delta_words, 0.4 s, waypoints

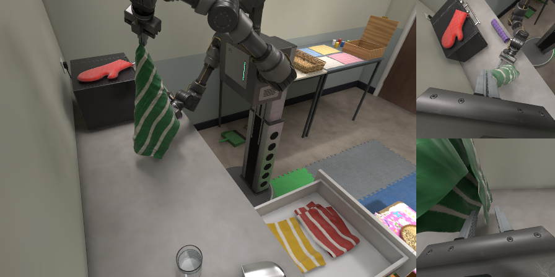R -247 681 952, -61 26 -75, -77 0 64, 40. L -235 284 913, -24 83 50, 87 42 -27, 2. Camera 1739, 0 63 78, 100 0 0

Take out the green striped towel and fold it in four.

R right 0 tipaway 0 close 8 L up 1 tipaway 0 close 2
